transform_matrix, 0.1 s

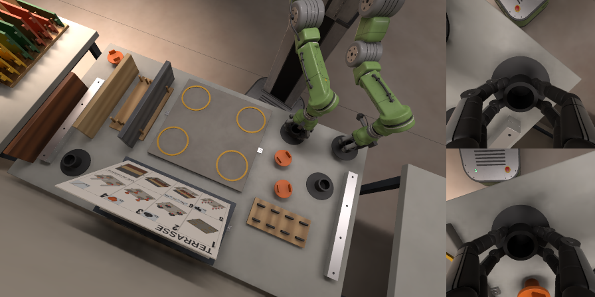R 443 224 834, 0 0 -100, 0 100 0, 39, tips 18 -28 147, 18 27 147, -18 29 147, -18 -28 147. L 370 447 858, 0 0 -100, -76 65 0, 35, tips 18 25 146, 18 -26 146, -18 -26 146, -18 26 146. Base. Camera 991 165 1691, -30 -16 -94, -61 79 6
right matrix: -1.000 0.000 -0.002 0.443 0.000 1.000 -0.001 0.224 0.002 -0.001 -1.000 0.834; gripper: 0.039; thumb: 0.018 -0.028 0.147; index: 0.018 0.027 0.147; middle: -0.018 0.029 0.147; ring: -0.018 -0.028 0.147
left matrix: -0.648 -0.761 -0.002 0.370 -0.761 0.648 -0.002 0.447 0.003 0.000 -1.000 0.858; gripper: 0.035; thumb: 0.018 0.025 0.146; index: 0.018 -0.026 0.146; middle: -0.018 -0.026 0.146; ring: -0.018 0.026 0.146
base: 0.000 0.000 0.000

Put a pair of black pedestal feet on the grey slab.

right matrix: -1.000 0.000 -0.001 0.443 0.000 1.000 0.000 0.224 0.001 0.000 -1.000 0.833; gripper: 0.020; thumb: 0.019 -0.012 0.142; index: 0.018 0.007 0.140; middle: -0.018 0.007 0.140; ring: -0.018 -0.007 0.140
left matrix: -0.648 -0.761 -0.002 0.370 -0.761 0.648 -0.002 0.447 0.003 0.000 -1.000 0.859; gripper: 0.020; thumb: 0.018 0.010 0.142; index: 0.019 -0.003 0.138; middle: -0.017 -0.003 0.138; ring: -0.017 0.003 0.139
